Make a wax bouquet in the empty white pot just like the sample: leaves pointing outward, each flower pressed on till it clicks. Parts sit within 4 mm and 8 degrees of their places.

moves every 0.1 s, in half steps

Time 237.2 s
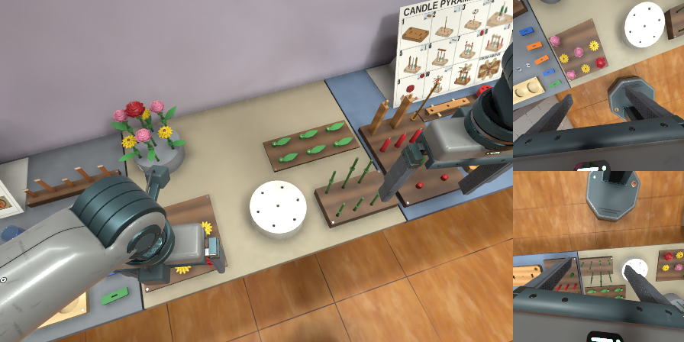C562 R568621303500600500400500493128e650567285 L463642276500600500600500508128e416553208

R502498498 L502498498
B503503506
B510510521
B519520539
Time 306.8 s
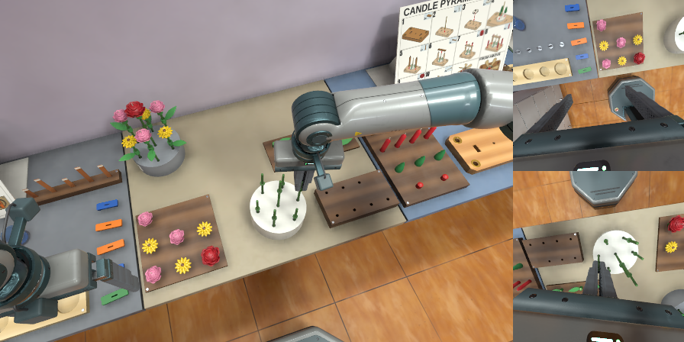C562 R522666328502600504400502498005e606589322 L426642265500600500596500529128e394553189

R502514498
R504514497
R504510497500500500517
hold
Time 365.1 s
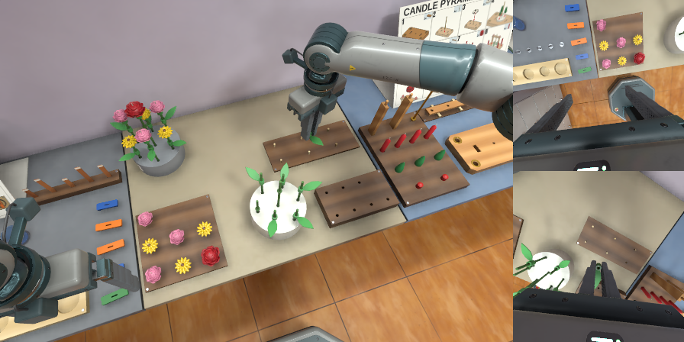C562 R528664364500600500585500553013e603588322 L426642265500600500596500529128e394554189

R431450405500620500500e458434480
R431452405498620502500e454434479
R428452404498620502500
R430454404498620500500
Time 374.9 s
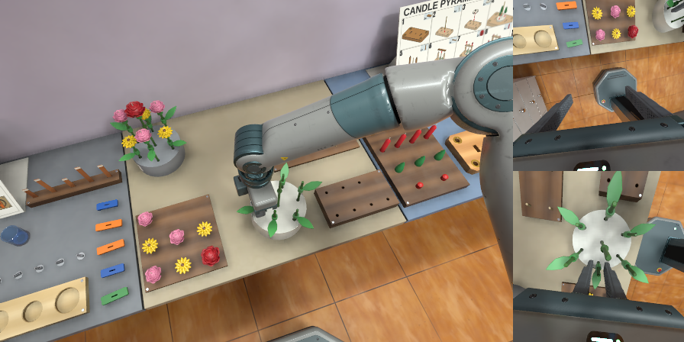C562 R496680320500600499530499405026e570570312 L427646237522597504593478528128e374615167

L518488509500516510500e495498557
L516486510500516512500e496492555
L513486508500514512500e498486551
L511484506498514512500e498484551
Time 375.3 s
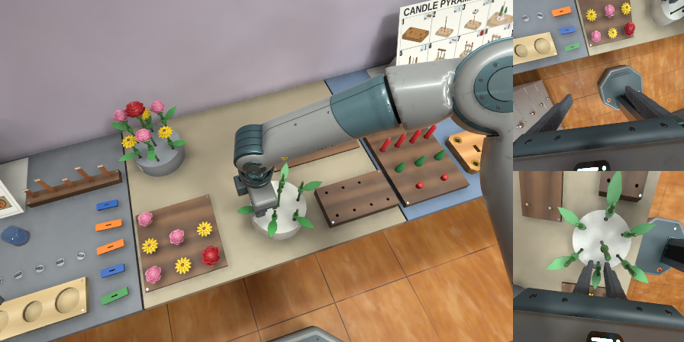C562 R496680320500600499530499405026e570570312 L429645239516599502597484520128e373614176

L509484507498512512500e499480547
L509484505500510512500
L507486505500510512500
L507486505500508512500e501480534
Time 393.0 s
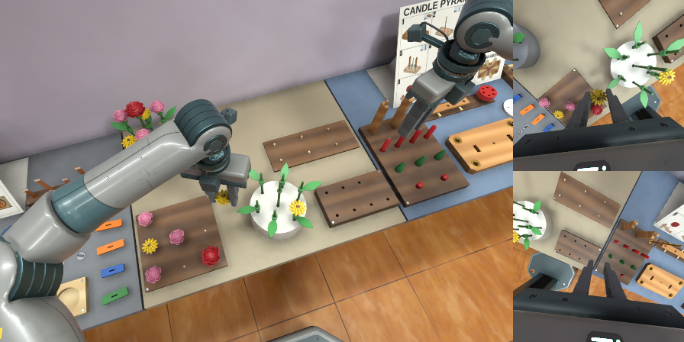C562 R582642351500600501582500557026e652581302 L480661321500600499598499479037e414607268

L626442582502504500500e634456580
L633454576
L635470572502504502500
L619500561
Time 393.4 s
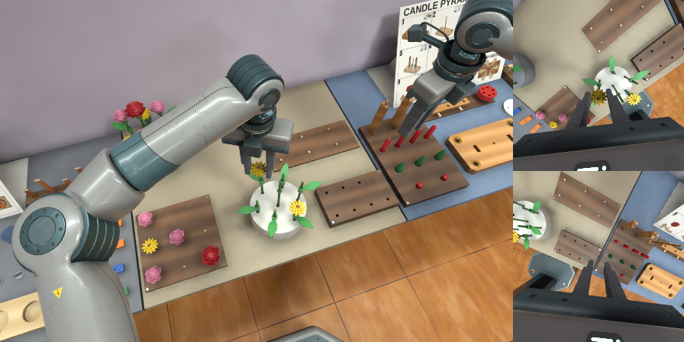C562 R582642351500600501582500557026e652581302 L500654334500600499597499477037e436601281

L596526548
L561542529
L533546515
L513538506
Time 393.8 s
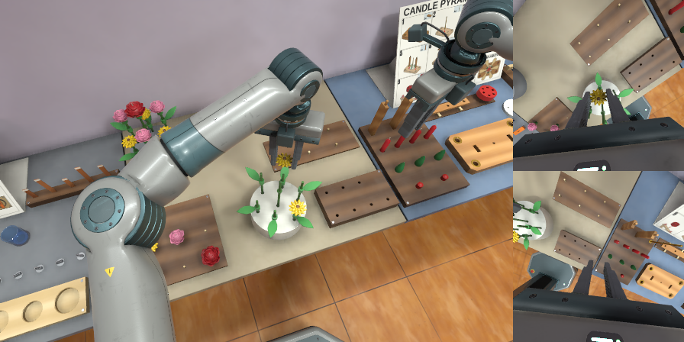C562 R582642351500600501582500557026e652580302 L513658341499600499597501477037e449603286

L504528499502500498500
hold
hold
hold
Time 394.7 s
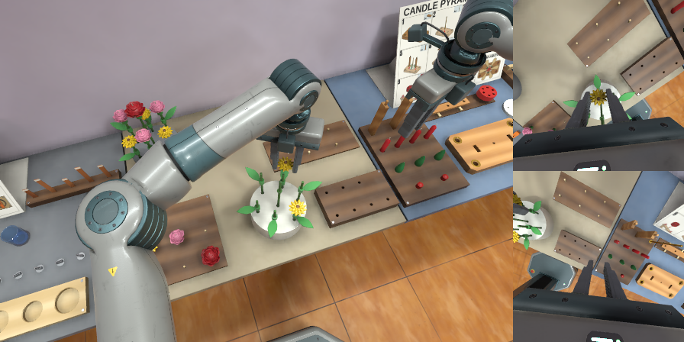C562 R582642351500600501582500557026e652580302 L513663340500600500597500477037e448606286

L496508488
L496508488
L496508488
L496508490
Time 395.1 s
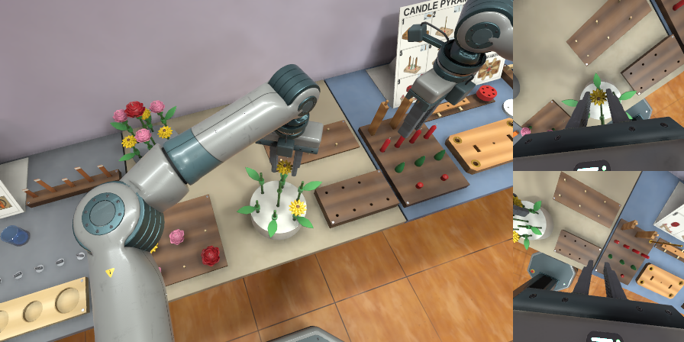C562 R582642351500600501582500557026e652581302 L513664339500600500597500477037e447607286

L496510490
L497512492
L497512494
L497512496
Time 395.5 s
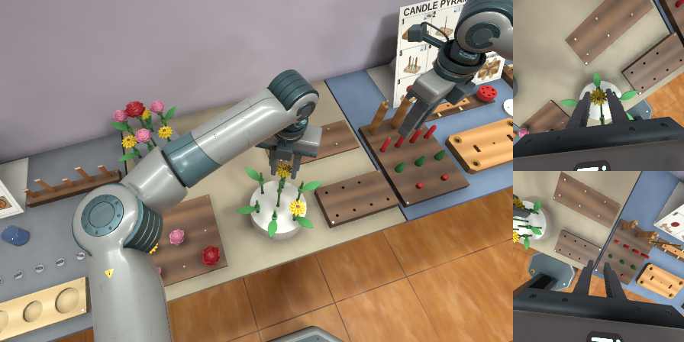C562 R582642351500600501582500557026e652581302 L513667338500600500597500477037e446608286

L498512498
L500512498
L499512496
L499512496
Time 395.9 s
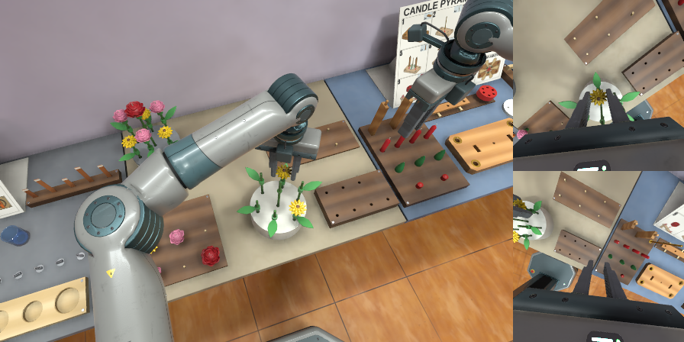C562 R582642351500600501582500557026e652581302 L513669338500600500597500477037e446609286

L499510496
L497504496502500500500
L498498498
L498494498504500499500e493494497
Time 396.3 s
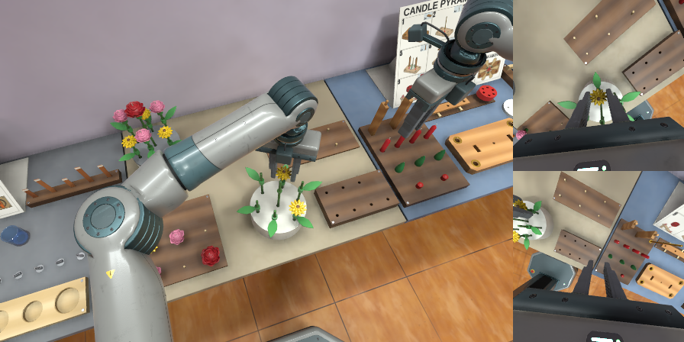C562 R582642351500600501582500557026e652580302 L513669338500600500597500477037e446610286

L500492498506500499500
L500494498
L500496498
L500500498
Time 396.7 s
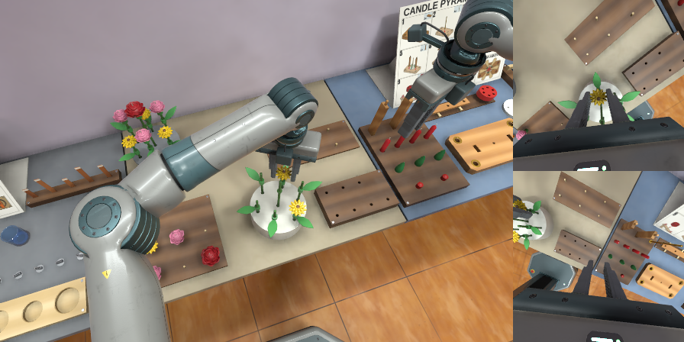C562 R582642351500600501582500557026e652580302 L513669338500600502597500477037e445609285

L500504498
hold
hold
hold
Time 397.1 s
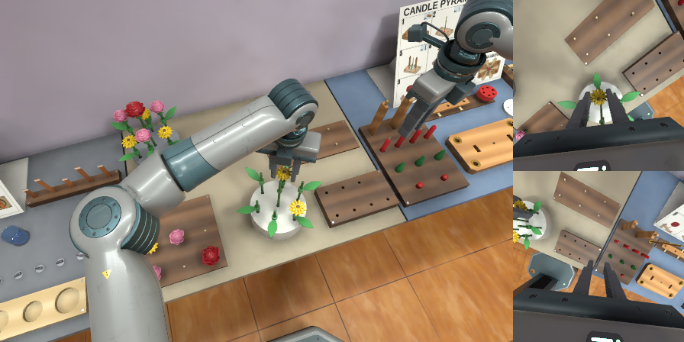C562 R582642351500600501582500557026e652580302 L513669338500600502597500477037e445609285

L498502498500500498517
hold
L498500498
L500496498502500500500
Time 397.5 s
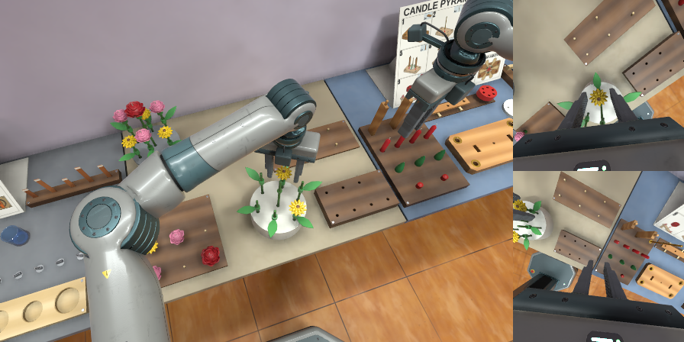C562 R582642351500600500582500557026e652580302 L512670338501600502597499477054e444610285

L500486498
L500466498
L495436497
L489404492
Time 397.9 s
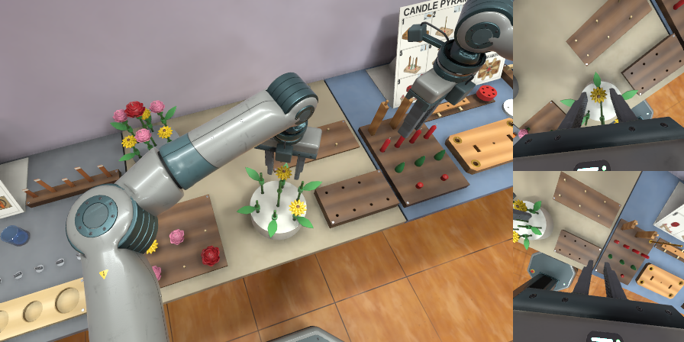C562 R582642351500600501582500557026e652580302 L512664338501600503597500477054e444608285

L467392483
L439400471e456446475
L406432456498498500500e423466461
L376466446e395488447
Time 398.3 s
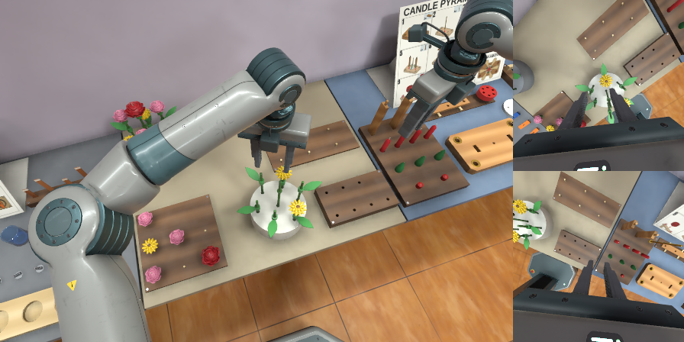C562 R582642351500600501582500557026e652580302 L503650334501600503597500477054e438599281

L361498439498496500500e379506436
L354524436
L354544434498496500500
L356554435
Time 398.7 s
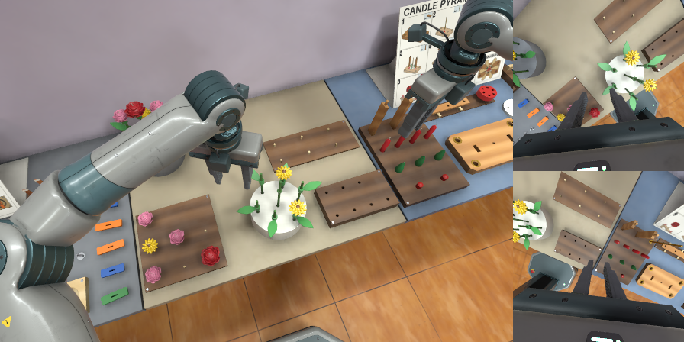C562 R582642351500600501582500557026e652580302 L480654325501600503598500479054e418601270

L358562435496496501500
L361566437
L361568437e402546402
L361570439498496500500e409542399
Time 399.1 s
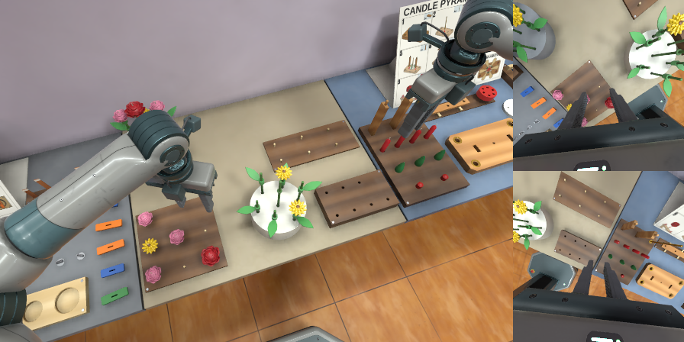C562 R582642351500600501582500557026e652580302 L458664315501600501598499480054e401609256

L363572438
L365576440498496500500
L371578441
L383578447
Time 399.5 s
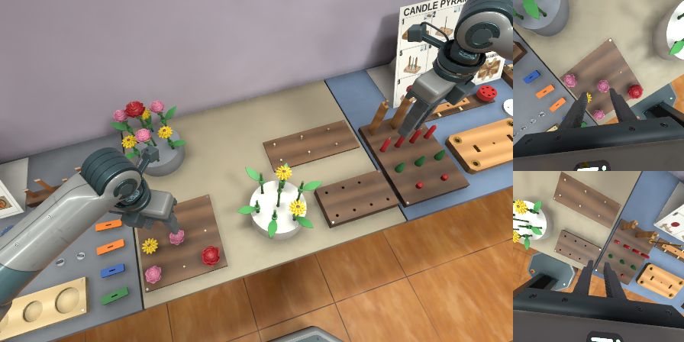C562 R582642351500600501582500557026e652580302 L437676306501600501598499482054e388616239

L406572456
L437562469
L465548483
L485532492
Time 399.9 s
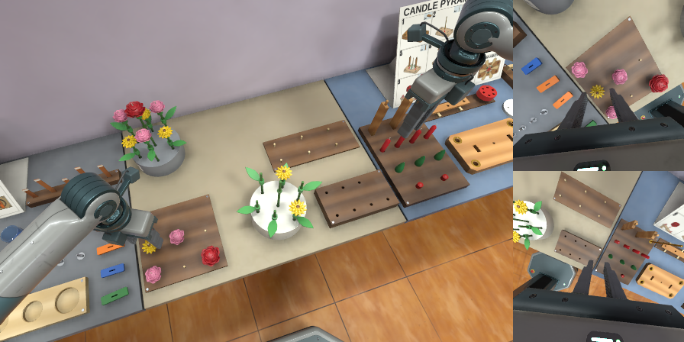C562 R582641351500600501582500557026e652580302 L427686302501600500598499482054e382621229

L495518497
L500508498
hold
hold
hold
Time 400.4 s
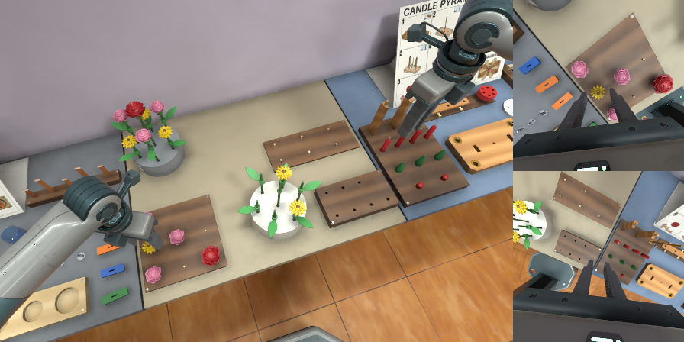C562 R582642351500600501582500557026e652580302 L427688302501600500598499482054e382622228

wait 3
L502498498
hold
hold
L499516496500498502500
L499534496498498502500
L499546494e503516504
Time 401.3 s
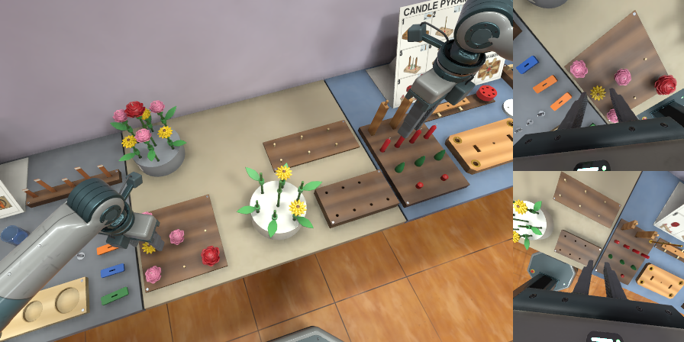C562 R582641351500600501582500557026e652580302 L427691301500600500599500483054e382623228

L499544496e503514504
L500534498
L500524498
hold
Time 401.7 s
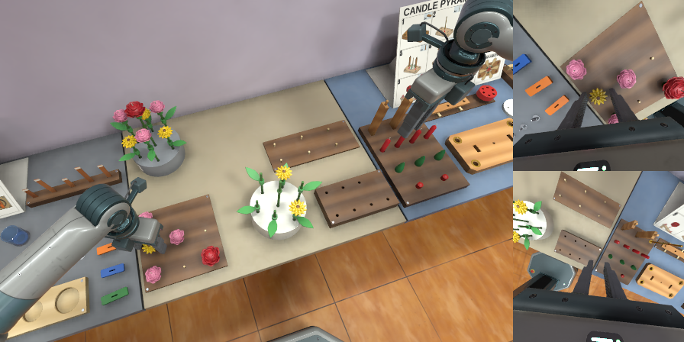C562 R582642351500600501582500557026e652580302 L426697301500600499599500483054e383625228

L502504498502500500476
hold
hold
L500498498500500500500
L500496498500500500492
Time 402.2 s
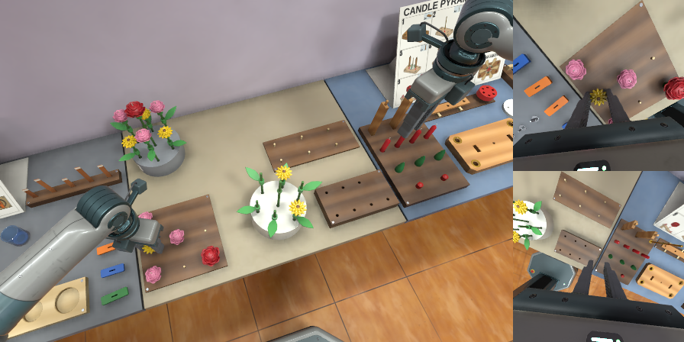C562 R582642351500600501582500557026e652580302 L426697301500600500599500483037e382626228

L500480498
L504460501
L523432507
L547414513
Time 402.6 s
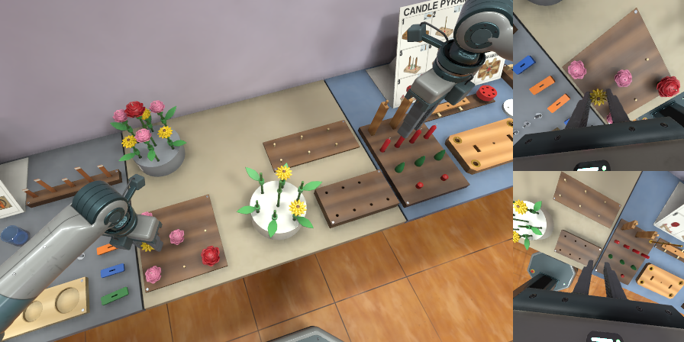C562 R582641351500600501582500557026e652580302 L428691302500600500599500483037e382624229

L578408522498502500500
L604412530498504500500e544458586
L621420538
L632430540500504500500
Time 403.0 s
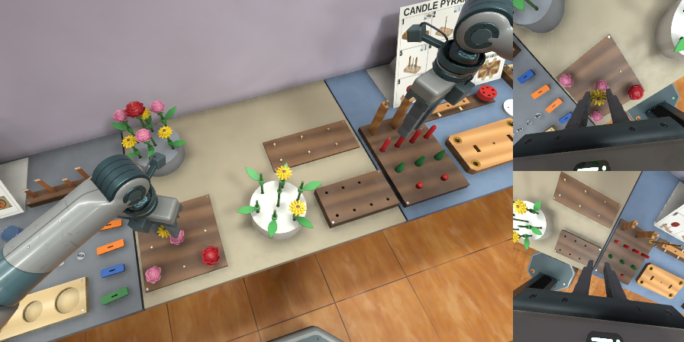C562 R582642351500600501582500557026e652580302 L444678307500600500598500482037e388618240

L638438541500504500500
L640444541
L640448541500504500500
L642448543500504498500e598466600
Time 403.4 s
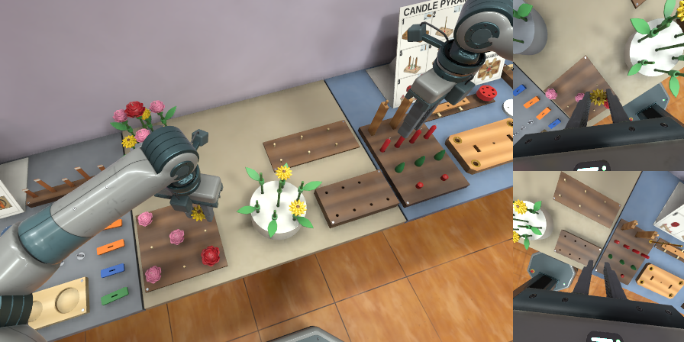C562 R582642351500600501582500557026e652580302 L465669314499600499598501480037e401613256

L642452543500506498500e604468595
L640454543e607464587
L629462539502504500500
L614470533
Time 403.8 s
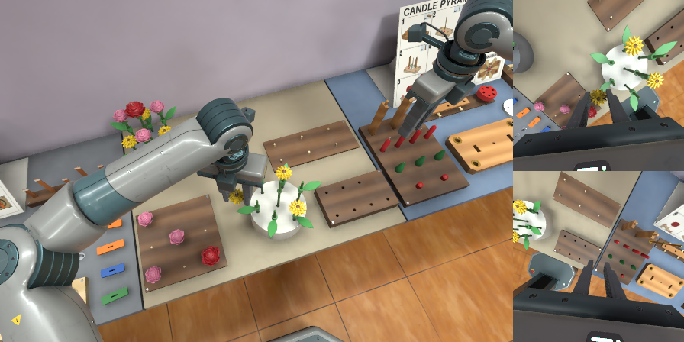C562 R582642351500600501582500557026e652581302 L487662320499600499597500477037e417607270

L585484523
L557496515
L530506508
L512510502
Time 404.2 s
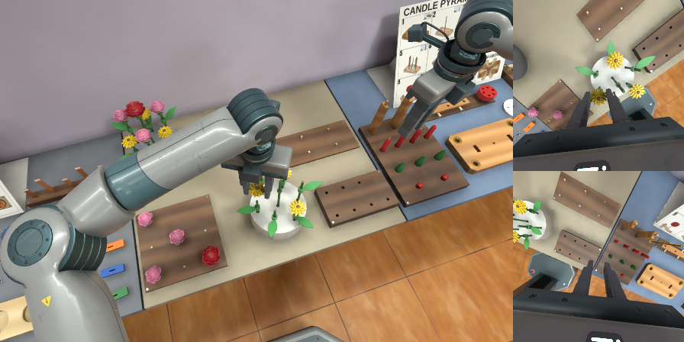C562 R582642351500600501582500557026e652581302 L497662323499600500597500477037e427606276

hold
hold
hold
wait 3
L495500497
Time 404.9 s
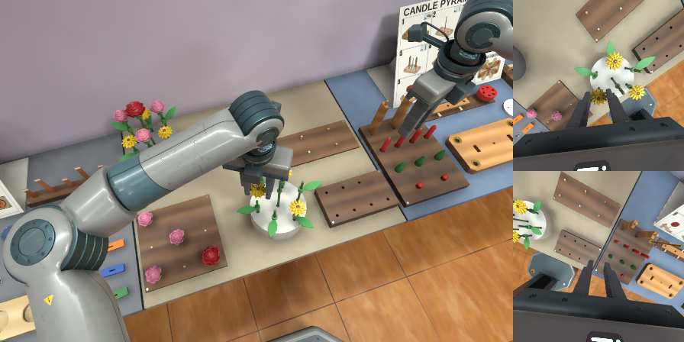C562 R582642351500600501582500557026e652581302 L497663323500600500597500477037e427606277

hold
hold
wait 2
L499498496
L499500494
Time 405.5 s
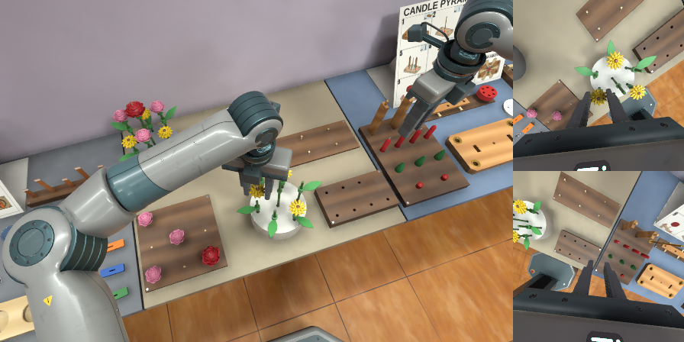C562 R582642351500600501582500557026e652581302 L496663323500600500597500477037e427607277

L498502490
L496504488
L496506486
L496506486
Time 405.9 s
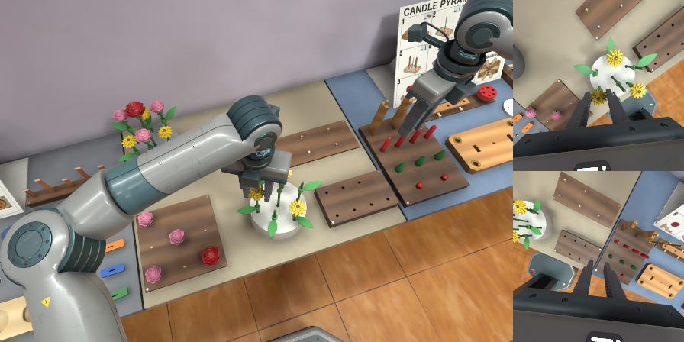C562 R582642351500600501582500557026e652581302 L496664322500600500597500477037e426607276

L498506486
L498508488
L498510490
L497512494
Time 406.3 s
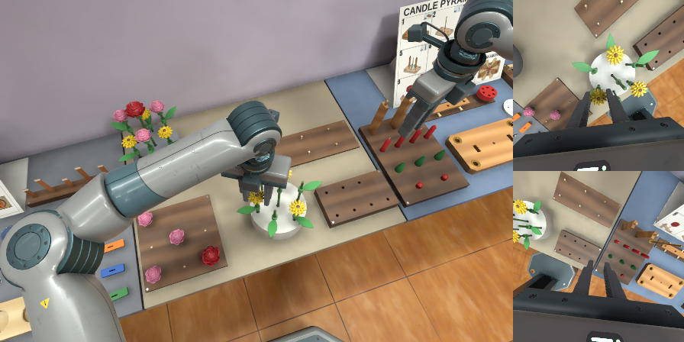C562 R582642351500600501582500557026e652581302 L496665320500600500597500477037e425608276

L497512496
L497512496
L499512496
L499512496
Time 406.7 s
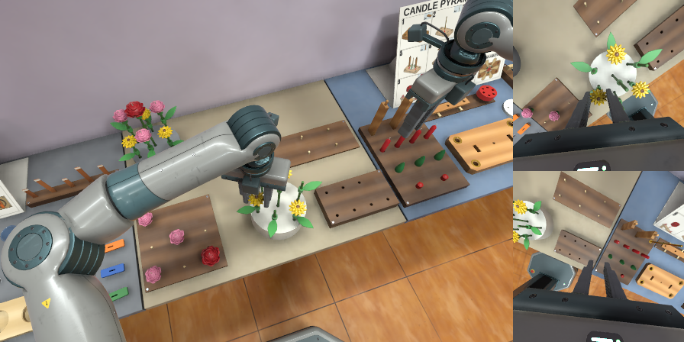C562 R582642351500600501582500557026e652581302 L496668320500600500597500477037e424609276

L500512498
L500512498
L498510498
L498504498
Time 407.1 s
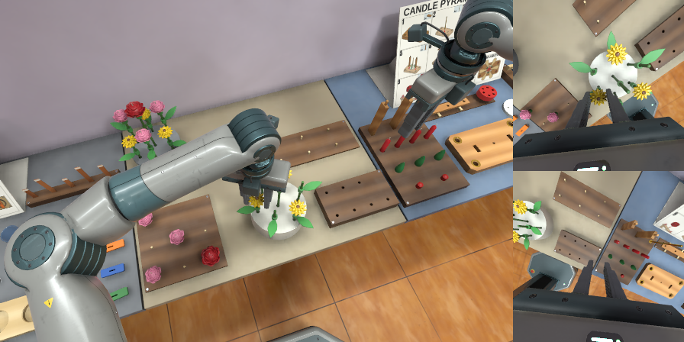C562 R582642351500600501582500557026e652581302 L496669320500600500597500477037e424611276

L498496498500500502500
L500492498499500504500
L500490498
L500492498499500504500
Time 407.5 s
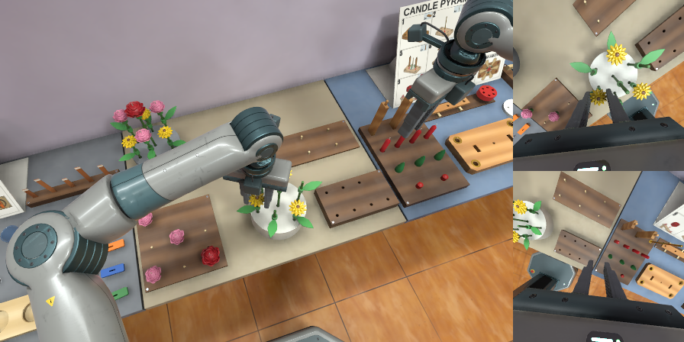C562 R582642351500600500582500557026e652581302 L496669320498600499597502477037e425610276

L497498496
L497502496
L497506496
hold
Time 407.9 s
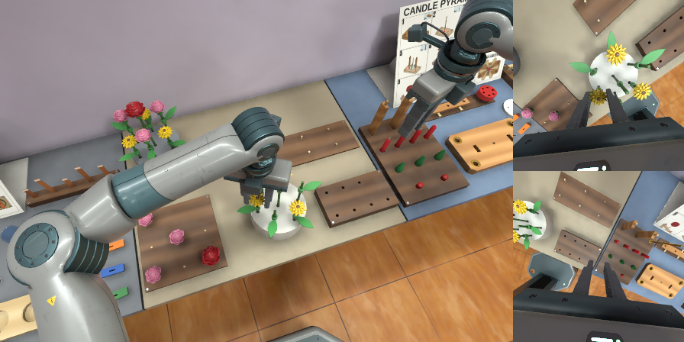C562 R582642351500600501582500557026e652581302 L496669320498600499597502477037e426610276

hold
hold
hold
L498500498500500500517
hold
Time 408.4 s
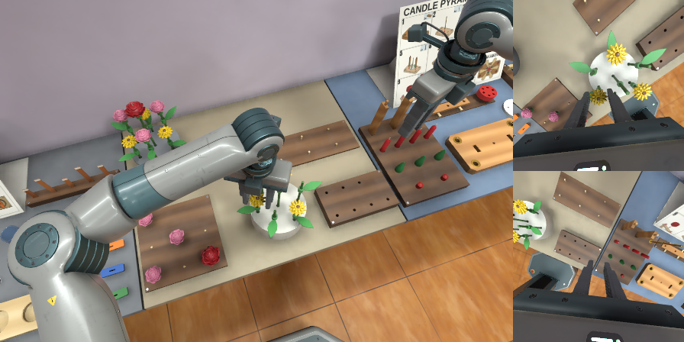C562 R582642351500600501582500557026e652581302 L496669320498600499597502477055e425610276

hold
hold
L499486496
L499468496
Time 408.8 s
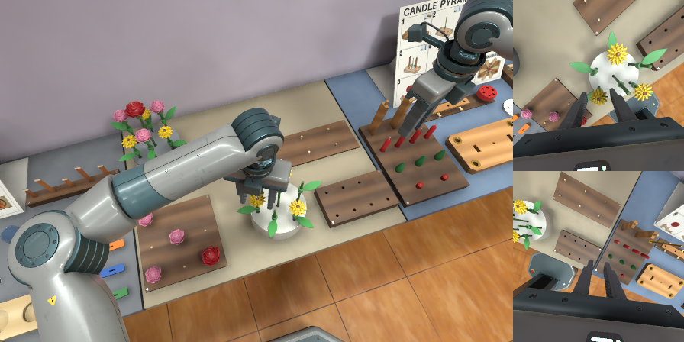C562 R582642351500600501582500557026e652581302 L496669320498600499597502477054e425610276

L497448496
L491436495
L470442488
L438464481500498500500
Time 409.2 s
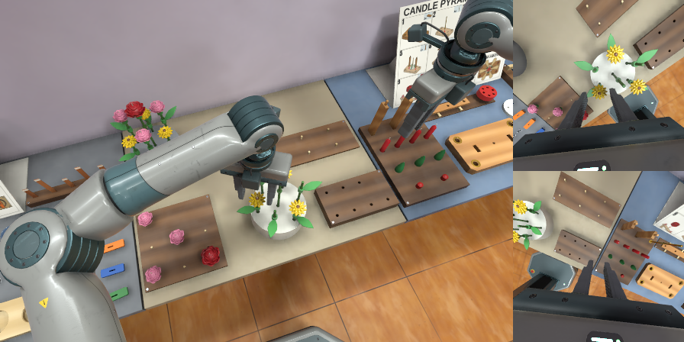C562 R582642351500600501582500557026e652581302 L495661320498600499597502477054e425606276

L405496472e425498449
L377524466500496500500e404516432
L364542460500496498503
L358554459502494498500
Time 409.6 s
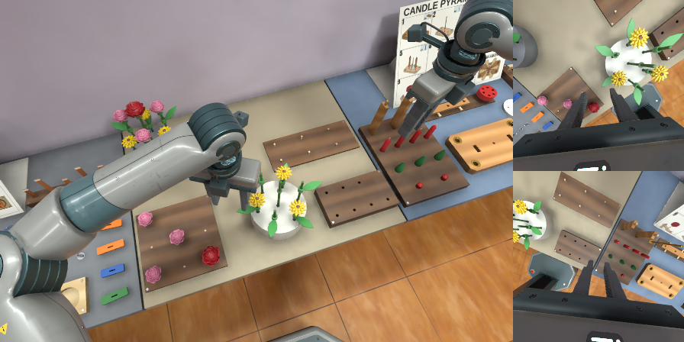C562 R582642351500600501582500557026e652581302 L478663316498600499598502478057e412607266

L358560459
L358564459502494498500
L366566460
L379568464500496500500
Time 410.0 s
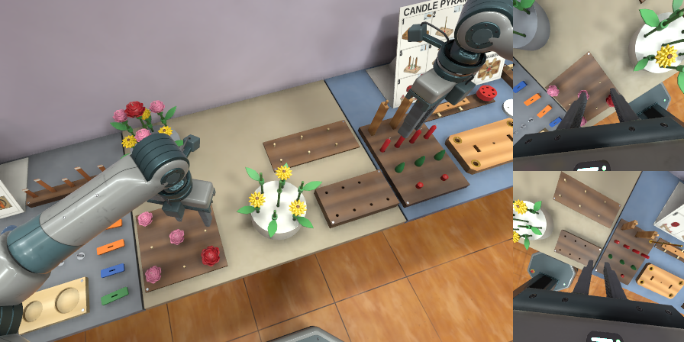C562 R582642351500600501582500557026e652581302 L456672310500600500598500481057e396614251

L405564472
L436554480e471528456
L466542489e484514476
L485530492e495510491
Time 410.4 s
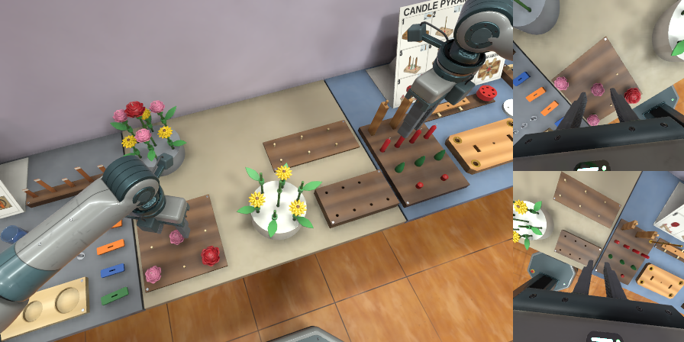C562 R582641351500600501582500557026e652580302 L444682306500600500598500482057e389619241

L495518497500500500500
hold
L500502498
hold
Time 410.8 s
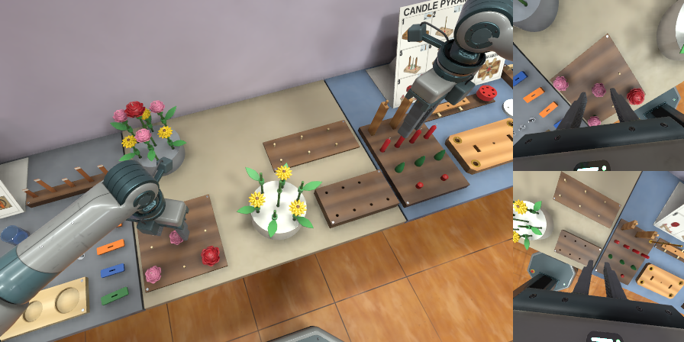C562 R582642351500600501582500557026e652581302 L443684306500600500598500482057e389620241

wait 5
L502498500
hold
hold
hold
hold
L502512498
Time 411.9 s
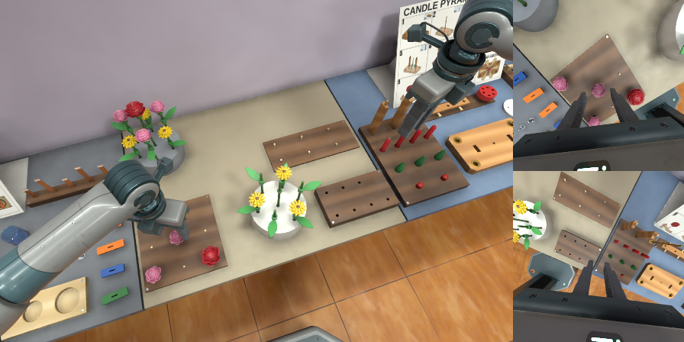C562 R582642351500600501582500557026e652581302 L443684306500600500598500482057e389620241

L504526499
L504544499
L504554499
L502550498
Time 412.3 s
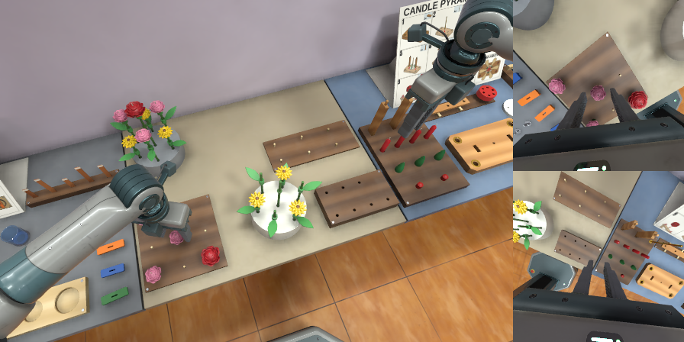C562 R582642351500600501582500557026e652581302 L444690307500600500598500482057e389623241

L500540498502498500500
L500526498
L500516498
hold
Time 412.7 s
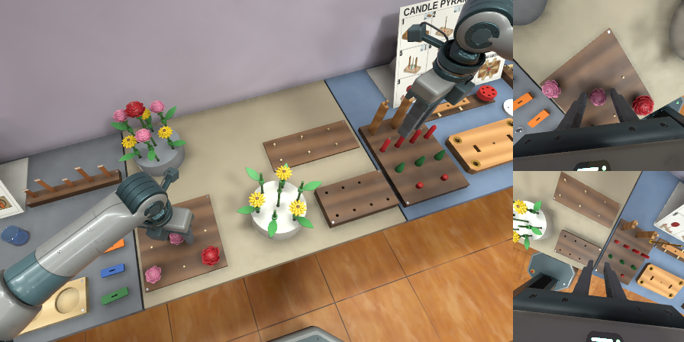C562 R582642351500600501582500557026e652581302 L444696307500600500599500483057e389626241

L502502498500500500476
hold
hold
hold
L500496498
